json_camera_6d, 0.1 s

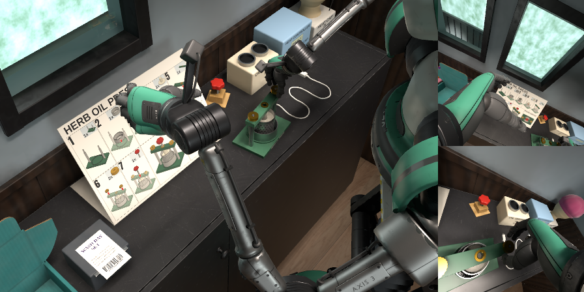R 166 -171 1500, 0 66 75, -27 -72 64, 41, tips 15 19 124, 23 75 125, 7 75 125, -10 41 65, -21 38 58. L -99 -94 892, 15 -25 96, 99 6 -13, 96, tips 15 12 123, 21 -106 124, 4 -106 125, -13 -107 122, -28 -104 102. Base. Camera 1150, 0 -66 -75
{"right": {"position": [0.166, -0.171, 1.500], "rotation": [-0.962, 0.207, -0.181, -0.275, -0.722, 0.635], "gripper": 0.041, "thumb": [0.015, 0.019, 0.124], "index": [0.023, 0.075, 0.125], "middle": [0.007, 0.075, 0.125], "ring": [-0.010, 0.041, 0.065], "little": [-0.021, 0.038, 0.058]}, "left": {"position": [-0.099, -0.094, 0.892], "rotation": [0.028, -0.965, -0.260, 0.989, 0.065, -0.134], "gripper": 0.096, "thumb": [0.015, 0.012, 0.123], "index": [0.021, -0.106, 0.124], "middle": [0.004, -0.106, 0.125], "ring": [-0.013, -0.107, 0.122], "little": [-0.028, -0.104, 0.102]}, "base": [0.000, 0.000, 0.000]}

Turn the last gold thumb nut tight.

{"right": {"position": [0.166, -0.170, 1.500], "rotation": [-0.702, 0.529, -0.476, -0.712, -0.530, 0.461], "gripper": 0.041, "thumb": [0.015, 0.019, 0.124], "index": [0.023, 0.075, 0.125], "middle": [0.007, 0.074, 0.125], "ring": [-0.010, 0.041, 0.066], "little": [-0.021, 0.039, 0.059]}, "left": {"position": [-0.099, -0.094, 0.892], "rotation": [0.027, -0.965, -0.259, 0.989, 0.064, -0.134], "gripper": 0.096, "thumb": [0.015, 0.012, 0.123], "index": [0.021, -0.106, 0.124], "middle": [0.004, -0.106, 0.125], "ring": [-0.013, -0.107, 0.122], "little": [-0.028, -0.104, 0.102]}, "base": [0.000, 0.000, 0.000]}
